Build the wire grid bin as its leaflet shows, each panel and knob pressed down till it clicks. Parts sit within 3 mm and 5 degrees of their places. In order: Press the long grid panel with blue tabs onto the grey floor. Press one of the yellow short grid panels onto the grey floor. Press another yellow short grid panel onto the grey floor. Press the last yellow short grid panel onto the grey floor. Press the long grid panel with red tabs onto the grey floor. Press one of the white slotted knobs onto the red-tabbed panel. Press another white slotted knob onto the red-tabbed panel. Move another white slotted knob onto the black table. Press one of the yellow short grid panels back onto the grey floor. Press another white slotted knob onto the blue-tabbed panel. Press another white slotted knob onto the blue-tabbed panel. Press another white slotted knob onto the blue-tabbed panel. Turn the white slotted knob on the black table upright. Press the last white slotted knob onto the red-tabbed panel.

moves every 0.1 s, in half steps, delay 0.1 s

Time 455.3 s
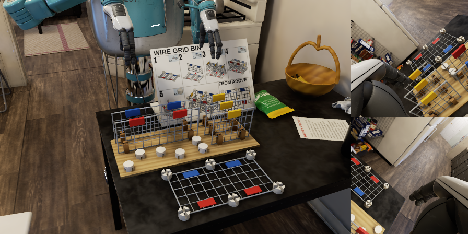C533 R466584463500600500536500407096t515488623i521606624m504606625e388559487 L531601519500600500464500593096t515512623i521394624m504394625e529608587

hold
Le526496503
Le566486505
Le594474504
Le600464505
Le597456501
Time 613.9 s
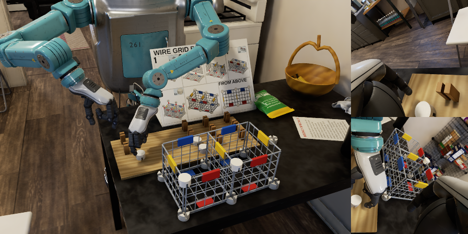C533 R452622429499600499597500474034t515513625i515581625m506544574e374586477 L473657447500600501533500594034t515487624i515420626m506456574e538590514

L503508499498500499500t500497500i500503500
L503518499t500494500i500505500e499522504
L501524498i500505500e497530508
L501526498500502500500t500495500i500505500e495530507
L500524500t500496500i500506500e495526507
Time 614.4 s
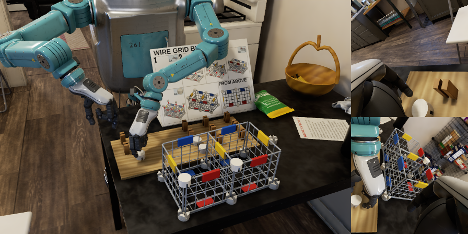C533 R452622429499600499597500474034t515513625i515581625m506544574e374586477 L474660447500600500533500594027t515482624i515424626m506456574e537593515

L500522500t500496500i500506500e495524507
L500514500t500496500i500506500
Lt500496500i500506500
Lt500496500i500506500
Lt500499500i500501500
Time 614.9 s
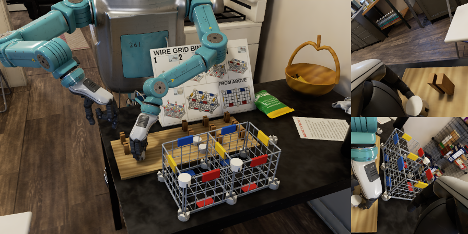C533 R452622429499600499597500474034t515513625i515581625m506544574e374586477 L474664447500600500534500594018t515477625i515432626m506456574e536598516

Lt500495499i500506498m500500499
Lt501489497i502512496m500500497
Lt501484496i502516495
Lm500500497
Lt501484496m500500497
L501486498m500500497e504502501
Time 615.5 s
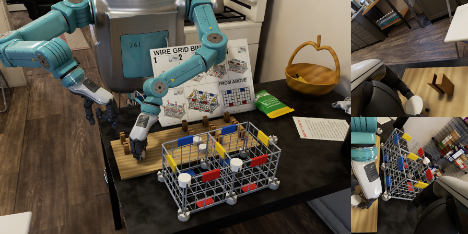C533 R452622429499600499597500474034t515513625i515581625m506544574e374586477 L474664447500600500534500594015t515476624i515434625m506456571e536598516

L503462497m500500497e510500502
L510434491
L520412480m500500497
L527402467
L534402459500502500500m500500497
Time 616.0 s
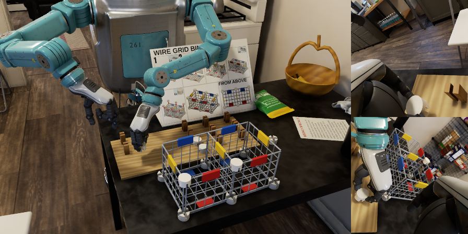C533 R452622429499600499597500474034t515513625i515581625m506544574e374586477 L476652445500600499534500594015t515475624i515434625m506456567e539594515

L540406455
L545408452m500499498
L546418449500502500500e493448491
L547430447e484448492
L543458452
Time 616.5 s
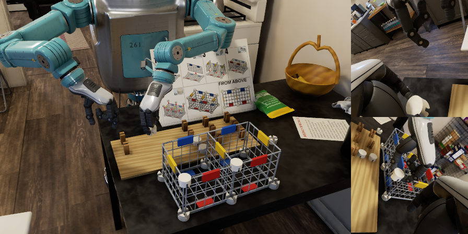C533 R452622429499600499597500474034t515513625i515581625m506544574e374586477 L486628433500600500535500594015t515475624i515434625m506455564e540581513

L530496464
L518530479
L507548492
L503540497498500499500
L500522500
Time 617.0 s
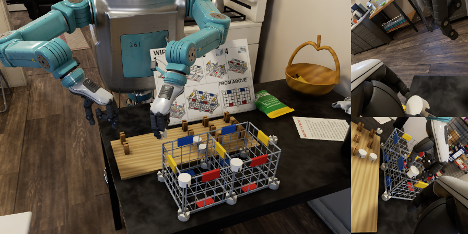C533 R452622429499600499597500474034t515513625i515581625m506544574e374586477 L493628425500600500536500593016t515475624i515434625m506455563e536580512

hold
hold
hold
L500502500
L501506498502502501500
L501510498
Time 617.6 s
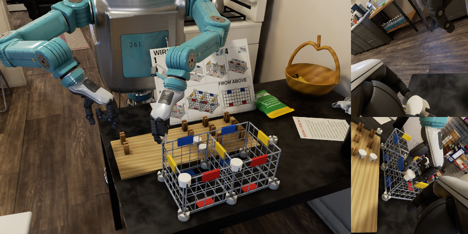C533 R452622429499600499597500474034t515513625i515581625m506544574e374586477 L493630425500600499536501593016t515475624i515434625m506455563e536581512

L501512498
L500512500
L500512500
L500512500
L500512500
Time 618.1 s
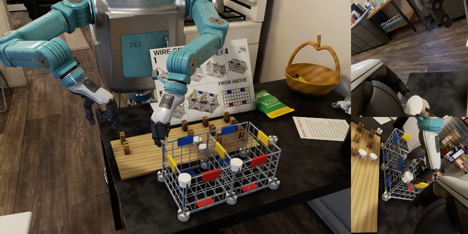C533 R452622429499600499597500474034t515513625i515581625m506544574e374586477 L494633425500600500537500593016t515475624i515434625m506455563e534583512

L500508500
hold
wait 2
Lt501483496i503516496m500500499
L500502500t502477493i504522492
L500504500503498499500t502476493i504523492
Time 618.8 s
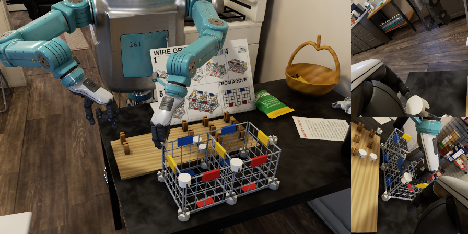C533 R452622429499600499597500474034t515513625i515581625m506544574e374586477 L494635425500600500537500593015t515475624i515434625m506455563e534584512

L500508500t502476492i503524491
L500510500
L500514500500500500500
L500518500
L502522501
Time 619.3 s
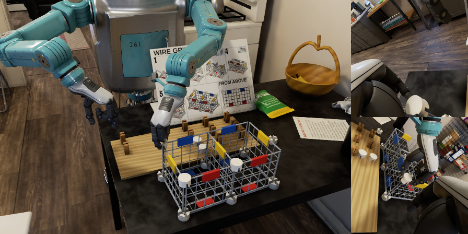C533 R452621429499600499597500474034t515513625i515581625m506544574e374586477 L493635425500600500536500593015t515475624i515435625m506455562e533584512

L502526501
L502530501
L502532501
L501502498500500500500
hold
